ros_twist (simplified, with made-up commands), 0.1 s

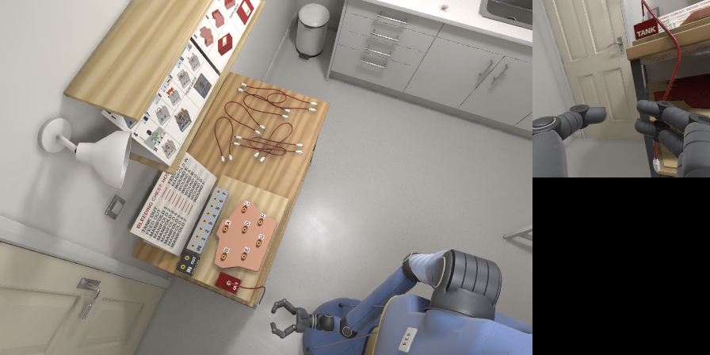R 501 22 708, 96 28 3, 27 -92 -27, 41, tips 0 -33 159, 15 31 160, -15 31 160. Base. Camera 514 32 2438, 14 -35 -93, -93 -36 0

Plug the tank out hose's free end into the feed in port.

twist: {linear: {x: 0.038, y: -0.108, z: -0.252}, angular: {x: 0.00, y: 0.00, z: 0.00}}
gripper: {position: 0.042}
thumb: {thumb_x: 0.000, thumb_y: 0.000, thumb_z: 0.000}
index: {index_x: 0.000, index_y: 0.000, index_z: 0.000}
middle: {middle_x: 0.000, middle_y: 0.000, middle_z: 0.000}
cmd_vel: {linear: {x: 0.000, y: 0.000}, angular: {z: 0.00}}
